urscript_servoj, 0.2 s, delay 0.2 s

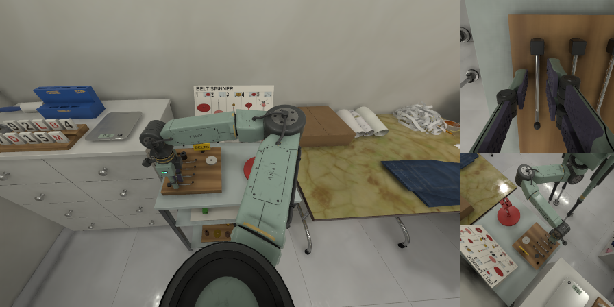R joints 31 103 -94 118 -80 80 -5, 609 200 52, 0 0 -100, 100 0 0, 21. Torso joints 574. Base. Head -3 45. Camera 237 -4 586, 70 -4 -71, -5 -100 0
servoj([0.5450, 1.8017, -1.6421, 2.0553, -1.3975, 1.4024, -0.0834])
rq_move(210)
set_torso([0.574])
set_base([0.000, 0.000, 0.0000])
set_head([-0.0504, 0.7923])

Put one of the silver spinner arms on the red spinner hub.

servoj([0.5423, 1.7945, -1.6556, 2.0563, -1.4114, 1.3941, -0.0804])
set_base([0.000, 0.000, -0.0002])
set_head([-0.0486, 0.7924])
